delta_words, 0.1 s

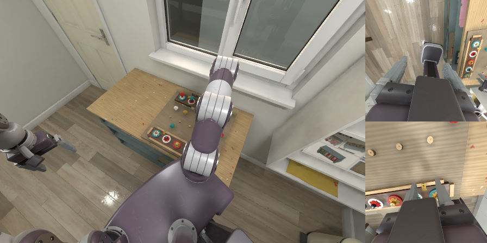R 127 800 361, -1 100 1, 87 1 -49, 47. L -452 488 157, 0 100 0, 74 0 68, 94. Base. Head -43 57. Camera 900, 0 84 54, 100 0 0

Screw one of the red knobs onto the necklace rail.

R right 49 away 26 tipright 1 L left 1 B500500500
